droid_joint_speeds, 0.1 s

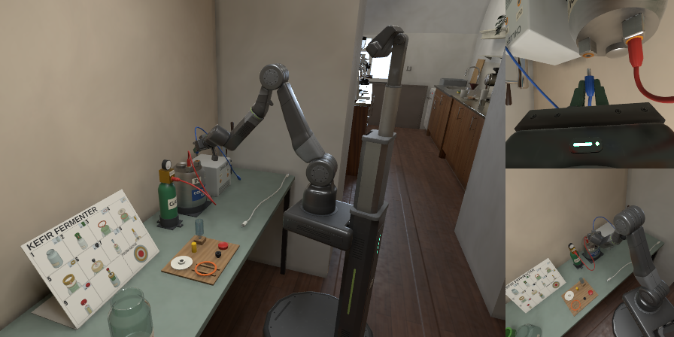R joints -14 38 100 -117 28 -44, 693 99 1095, 83 -21 -52, 25 97 0, 16. Torso joints 525. Base. Camera -429 1208 1593, 54 -76 -36, -82 -58 1

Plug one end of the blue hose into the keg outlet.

[0.00, 0.00, 0.01, -0.02, 0.01, 0.02, 1.00, -0.001, 0.000, 0.000, 0.00]
